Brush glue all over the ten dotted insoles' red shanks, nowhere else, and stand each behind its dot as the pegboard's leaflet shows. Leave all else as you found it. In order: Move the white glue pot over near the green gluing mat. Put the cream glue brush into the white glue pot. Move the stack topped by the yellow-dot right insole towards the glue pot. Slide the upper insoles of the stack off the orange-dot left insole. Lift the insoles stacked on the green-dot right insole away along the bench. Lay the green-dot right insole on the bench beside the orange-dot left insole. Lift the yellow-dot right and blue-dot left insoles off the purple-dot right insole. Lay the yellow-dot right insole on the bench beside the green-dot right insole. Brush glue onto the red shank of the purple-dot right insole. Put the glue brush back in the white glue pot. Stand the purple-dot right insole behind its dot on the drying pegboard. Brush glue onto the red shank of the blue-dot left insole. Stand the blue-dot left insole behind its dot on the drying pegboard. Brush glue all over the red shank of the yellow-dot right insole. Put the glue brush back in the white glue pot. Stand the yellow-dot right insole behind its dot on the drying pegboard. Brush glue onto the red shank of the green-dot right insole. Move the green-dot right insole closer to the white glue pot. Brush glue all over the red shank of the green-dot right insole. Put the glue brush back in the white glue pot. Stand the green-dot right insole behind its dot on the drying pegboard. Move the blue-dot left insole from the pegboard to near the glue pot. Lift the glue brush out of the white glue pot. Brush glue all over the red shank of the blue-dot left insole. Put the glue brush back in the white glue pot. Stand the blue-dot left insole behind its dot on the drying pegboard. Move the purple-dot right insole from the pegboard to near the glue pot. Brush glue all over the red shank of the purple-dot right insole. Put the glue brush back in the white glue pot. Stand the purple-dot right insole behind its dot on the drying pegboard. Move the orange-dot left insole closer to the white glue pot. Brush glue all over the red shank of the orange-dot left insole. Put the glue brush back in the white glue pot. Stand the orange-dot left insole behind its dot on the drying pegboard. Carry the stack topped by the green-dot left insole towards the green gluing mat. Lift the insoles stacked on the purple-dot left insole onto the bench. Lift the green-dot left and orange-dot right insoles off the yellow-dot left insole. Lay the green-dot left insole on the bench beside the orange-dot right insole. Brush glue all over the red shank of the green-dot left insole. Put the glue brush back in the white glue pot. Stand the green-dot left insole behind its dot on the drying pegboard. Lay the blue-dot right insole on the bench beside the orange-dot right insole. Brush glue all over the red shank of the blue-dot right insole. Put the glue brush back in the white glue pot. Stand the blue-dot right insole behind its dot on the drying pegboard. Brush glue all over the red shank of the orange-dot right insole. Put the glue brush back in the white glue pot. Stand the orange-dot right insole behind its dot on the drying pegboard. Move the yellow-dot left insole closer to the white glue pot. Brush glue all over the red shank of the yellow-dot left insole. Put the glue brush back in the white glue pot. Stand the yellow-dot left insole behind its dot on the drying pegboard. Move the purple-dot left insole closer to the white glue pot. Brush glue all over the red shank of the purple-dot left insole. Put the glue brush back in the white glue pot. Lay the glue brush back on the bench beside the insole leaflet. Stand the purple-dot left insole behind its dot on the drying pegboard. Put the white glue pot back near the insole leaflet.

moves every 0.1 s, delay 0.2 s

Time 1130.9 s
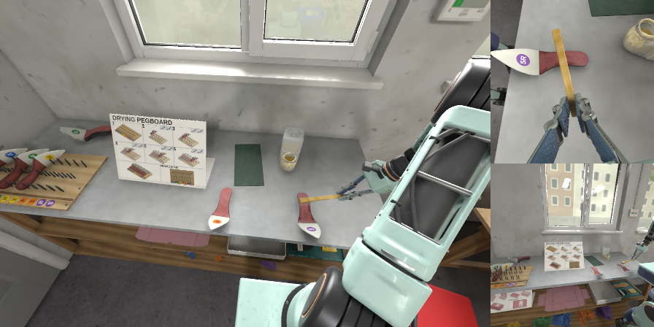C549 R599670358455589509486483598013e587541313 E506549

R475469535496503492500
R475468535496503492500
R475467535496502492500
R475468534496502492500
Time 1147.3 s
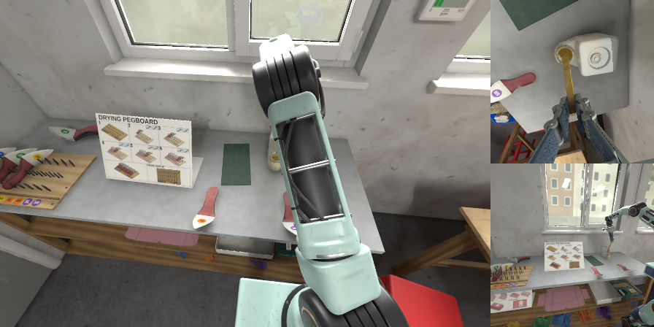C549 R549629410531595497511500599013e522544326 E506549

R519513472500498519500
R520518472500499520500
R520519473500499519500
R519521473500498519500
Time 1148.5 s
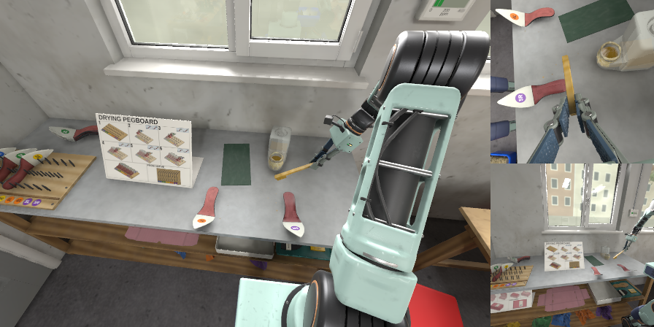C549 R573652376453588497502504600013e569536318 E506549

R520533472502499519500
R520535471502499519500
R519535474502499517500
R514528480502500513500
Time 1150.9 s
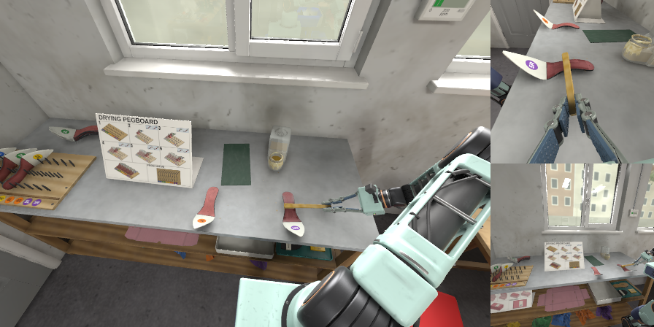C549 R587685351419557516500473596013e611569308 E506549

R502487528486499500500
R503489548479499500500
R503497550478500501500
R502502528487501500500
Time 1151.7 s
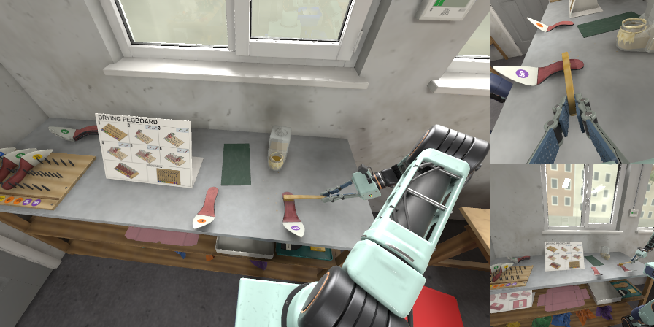C549 R588684361420560501499496600013e603575318 E506549

R498505473515500499500
R498508472510500500500e512496482
R499508474504500500500
R500497499495499500500
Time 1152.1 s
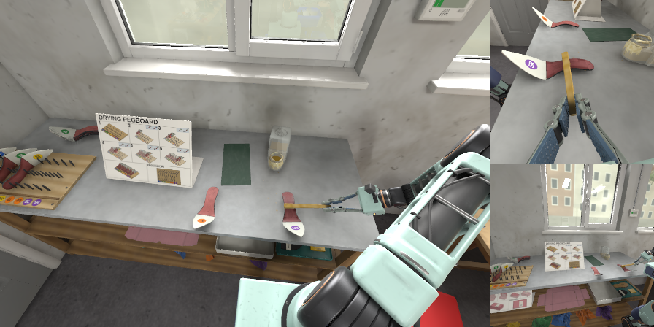C549 R587685351421559516500473596013e611567308 E506549

R501486528486499500500
R502488548479499500500
R504497550478500500500
R502503528487500500500
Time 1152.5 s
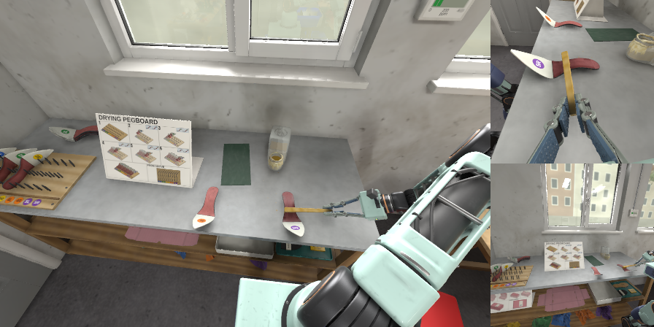C549 R587684349421559514500476597013e608566310 E506549

R499504501499501499500
R499501483511502499500
R499500475517501499500
R499502472517500500500
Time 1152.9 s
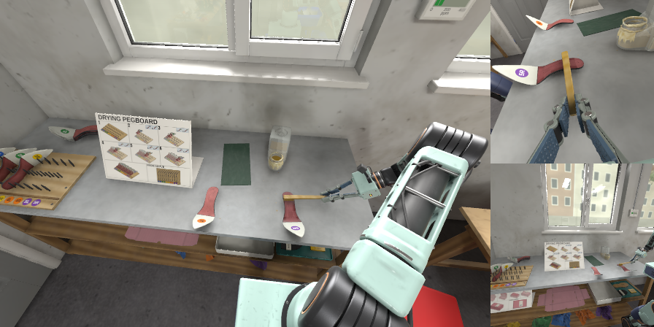C549 R588684360421562502499495600013e602573319 E506549

R498505472515499500500
R498508471510499499500
R498507474504500499500
R500497499495500500500
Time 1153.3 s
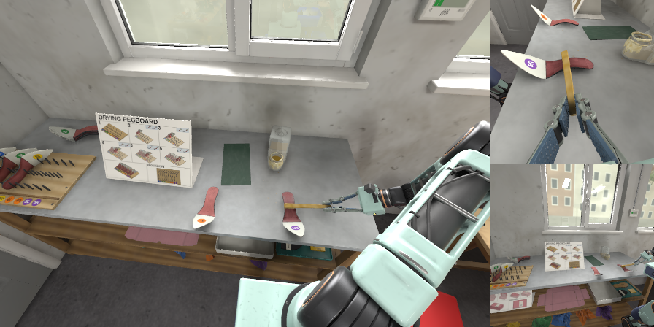C549 R588685350422560517500474596013e610566308 E506549

R502487528486499500500
R503489548479499500500
R503496551478500500500
R501502529487500500500
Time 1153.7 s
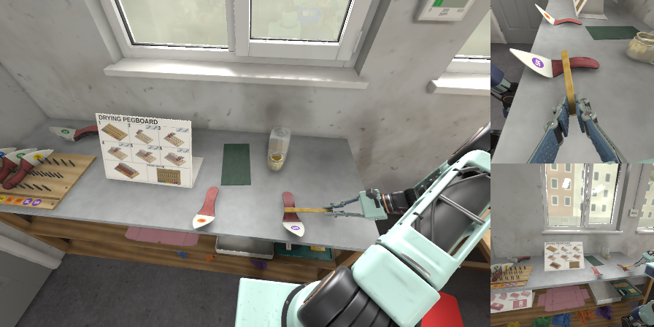C549 R588684348422561515500476597013e608565310 E506549

R499504502499501499500
R499502483510502499500
R499500474517501500500
R499502472518500500500
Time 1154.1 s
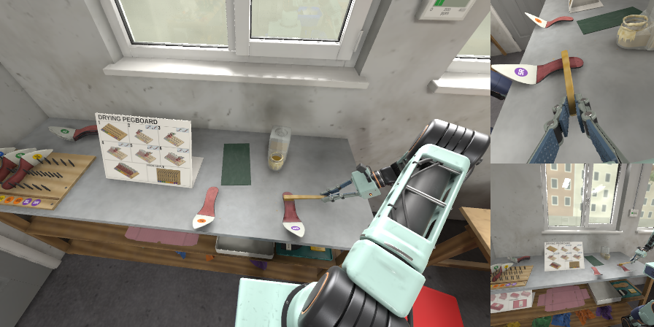C549 R588684360423563502499495600013e602572319 E506549

R498505473515500499500
R498507471510500499500
R498507474
R500497499495499500500
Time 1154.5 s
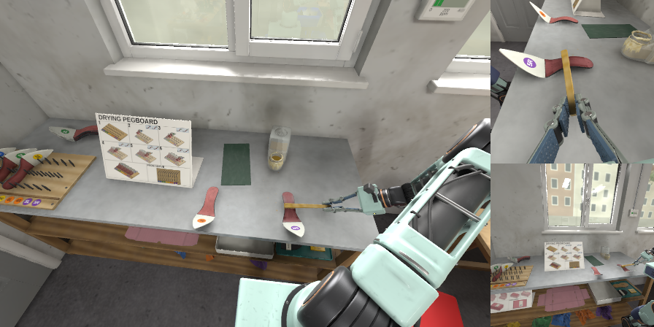C549 R587685349424562519500471596013e609564308 E506549

R502487529486499500500
R503489548479499500500
R503497550478500500500
R501502529487500500500
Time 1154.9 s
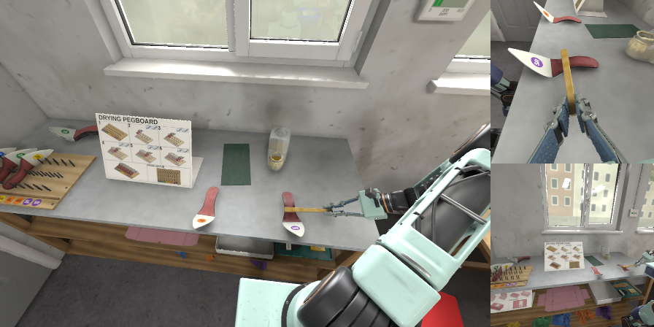C549 R588684348424563515500476597013e608563309 E506549

R500503502499501499500
R499502482510502499500
R498501474517501500500
R499502473518500500500
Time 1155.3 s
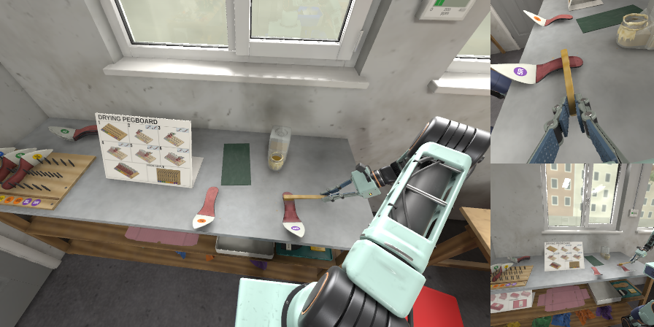C549 R588684360424565502499495600013e601570319 E506549

R499504472515499499500
R498507471510500499500
R498508475
R500498499495500500500
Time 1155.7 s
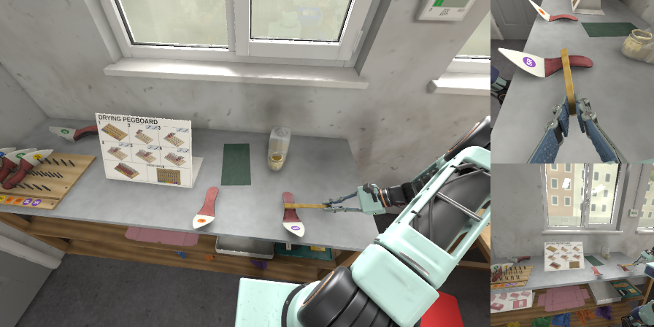C549 R587685349425563519500471596013e609563308 E506549

R502487528486499500500
R503489547479498500500
R503496551477500500500
R501502529
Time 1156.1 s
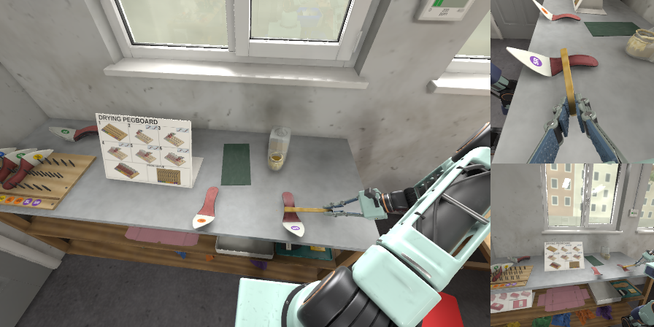C549 R588684348425564516500476597013e607562309 E506549

R499503501500501499500
R499501482511501500500
R499500475516500500500
R499503473517500499500e516484475
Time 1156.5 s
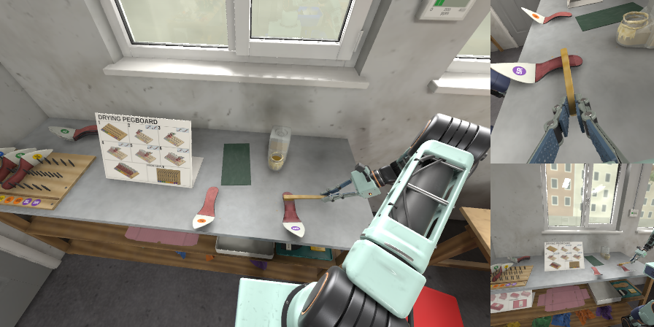C549 R588684361425567502499496600013e601569318 E506549

R498505473515500499500
R498507473510500499500
R499507476505500500500
R499504486502500500500
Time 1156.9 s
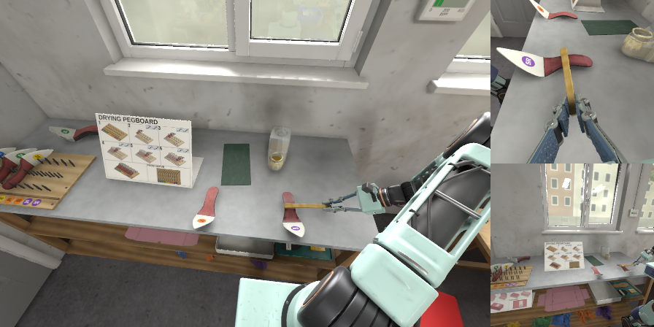C549 R588685349426565520500471596013e608562308 E506549

hold
R500500500
hold
hold
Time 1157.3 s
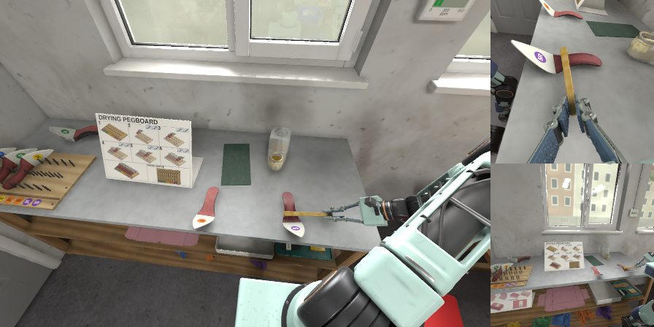C549 R587687342427564523500466594013e611561304 E506549

hold
R517502503496497502500
R530503505493494504500
R515503503494495503500
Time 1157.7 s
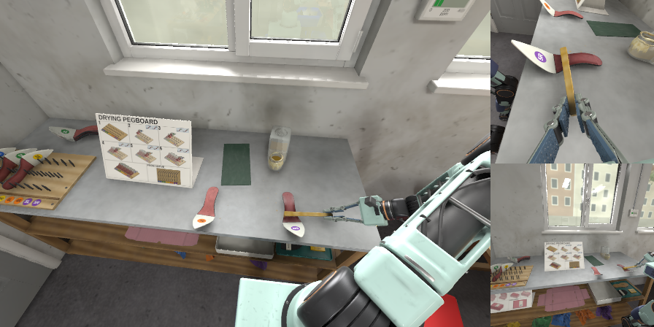C549 R587687342427564523500466594013e611561304 E506549

R493503500
R489502499
R499502500
R509501500500500499500
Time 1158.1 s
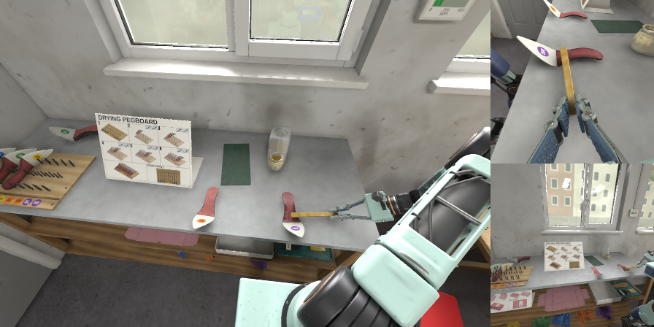C549 R593688343423562514495473596013e610568308 E506549

R515500500
R518499500
R516500500
R503499500500501500500
